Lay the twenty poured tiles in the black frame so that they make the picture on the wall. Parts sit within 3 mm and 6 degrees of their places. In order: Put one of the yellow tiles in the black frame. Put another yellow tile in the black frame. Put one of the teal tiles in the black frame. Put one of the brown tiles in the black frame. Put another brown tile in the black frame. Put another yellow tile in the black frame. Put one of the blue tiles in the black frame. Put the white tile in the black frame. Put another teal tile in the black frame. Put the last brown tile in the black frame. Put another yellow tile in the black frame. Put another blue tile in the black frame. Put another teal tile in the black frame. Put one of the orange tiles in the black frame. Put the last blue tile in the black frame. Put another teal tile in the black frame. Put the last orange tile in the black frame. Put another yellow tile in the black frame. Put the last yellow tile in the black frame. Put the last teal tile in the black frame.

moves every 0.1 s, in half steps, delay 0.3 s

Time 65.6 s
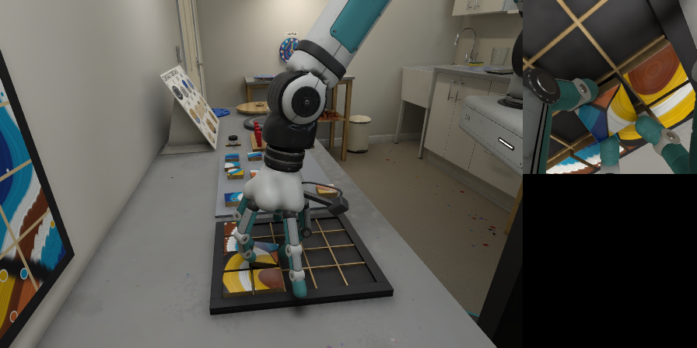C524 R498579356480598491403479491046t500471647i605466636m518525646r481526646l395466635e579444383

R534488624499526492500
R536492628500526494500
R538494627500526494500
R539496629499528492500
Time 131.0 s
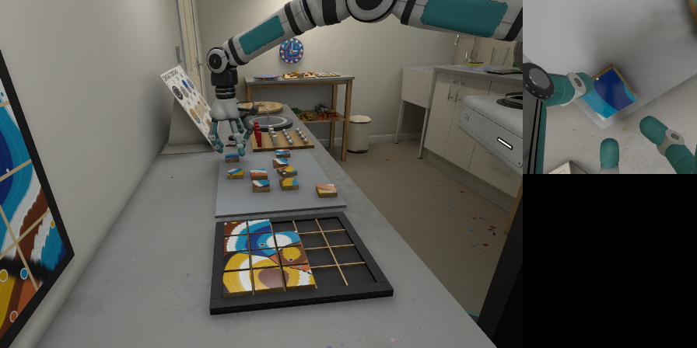C524 R471578478500600499400500493056t500464647i613464630m521529647r478529647l388464629e560482438

hold
hold
R504508499
R504518499
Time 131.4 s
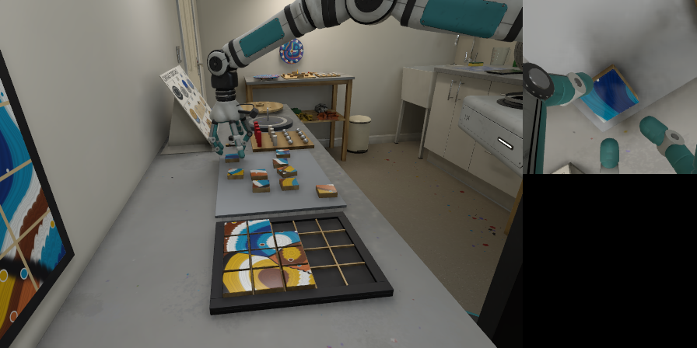C524 R471578478500600500400500493056t500464647i613464630m521529647r478529647l388464629e560483438

R504524499
R502520499
R502516499
R502508499
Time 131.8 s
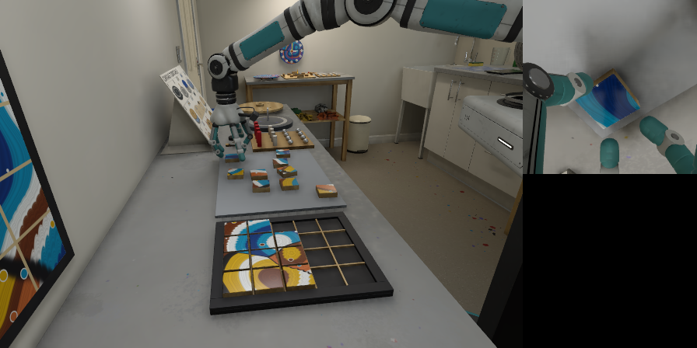C524 R472581478500600500400500493056t500464647i613464630m521529647r478529647l388464629e559484438

R502502499
hold
hold
Rt500503500m498498500r502498500
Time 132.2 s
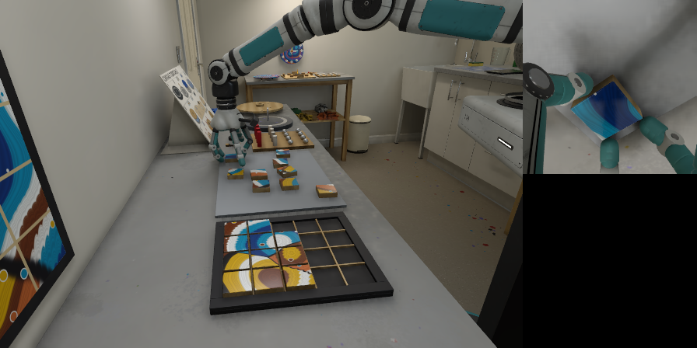C524 R471584477500600500400500493056t500464647i613464630m521529647r478529647l388464629e559486438

Rt500506500m497495500r504495500
Rt500506500m497495500
Rt500506500m497495500r504495500
Rt500503499m499498499r501498499
Rt500504498i499500501m498497498r501497498l502501502
R502496499i498501502l504501504
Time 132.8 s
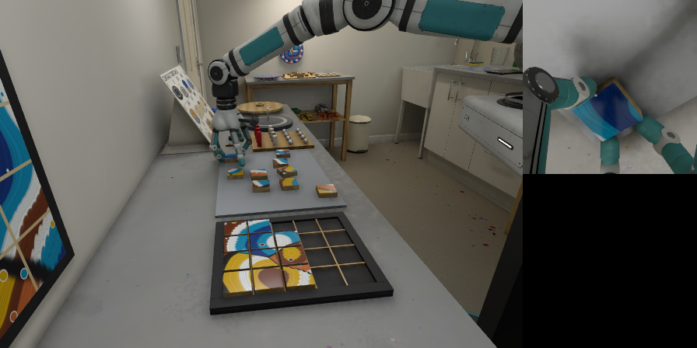C524 R471584477500600500400500493048t500469648i613464630m519526647r481526648l388464629e559486438

R504478499i497501502l505502504
R506462493i497501502m499498499
R517464461499500503500
R530478425498500505500i497501503l502500501
